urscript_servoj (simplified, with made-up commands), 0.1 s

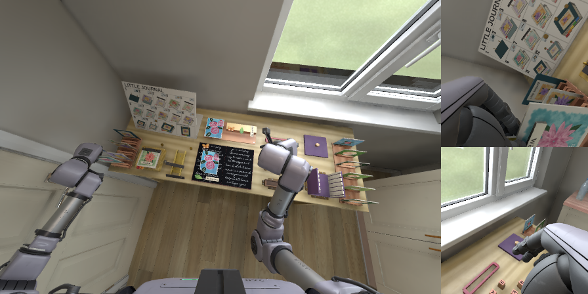R joints 4 -10 138 138 102 -118, 455 -231 1152, 42 8 -90, 18 -98 0, 96, tips 15 -12 123, 26 105 124, 5 106 125, -16 106 122, -40 102 103. L joints -22 57 103 11 -41 16, 434 594 1050, 11 52 -85, -99 15 -3, 0, tips 15 -39 123, 21 -52 125, 5 -51 125, -12 -41 57, -27 -39 53. Torso joints 715. Base. Camera 216 1 1722, 37 0 -93, 1 -100 0
right: servoj([0.0621, -0.1822, 2.4004, 2.4087, 1.7751, -2.0581])
right: rq_move(0)
right: set_thumb([0.015, -0.012, 0.123])
right: set_index([0.026, 0.105, 0.124])
right: set_middle([0.005, 0.106, 0.125])
right: set_ring([-0.016, 0.106, 0.122])
right: set_little([-0.040, 0.102, 0.103])
left: servoj([-0.3839, 0.9984, 1.8006, 0.1871, -0.7222, 0.2849])
left: rq_move(255)
left: set_thumb([0.015, -0.039, 0.123])
left: set_index([0.021, -0.052, 0.125])
left: set_middle([0.005, -0.051, 0.125])
left: set_ring([-0.012, -0.041, 0.057])
left: set_little([-0.027, -0.039, 0.053])
set_torso([0.715])
set_base([0.000, 0.000, 0.0000])

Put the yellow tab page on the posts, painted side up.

right: servoj([0.0614, -0.1859, 2.4005, 2.4052, 1.7724, -2.0598])
left: servoj([-0.3131, 0.9821, 1.8438, 0.3238, -0.8943, 0.3762])
left: rq_move(254)
left: set_thumb([0.017, -0.058, 0.116])
left: set_index([0.020, -0.040, 0.120])
left: set_middle([0.005, -0.042, 0.120])
left: set_ring([-0.011, -0.041, 0.057])
left: set_little([-0.027, -0.039, 0.052])
set_base([0.000, 0.000, -0.0002])
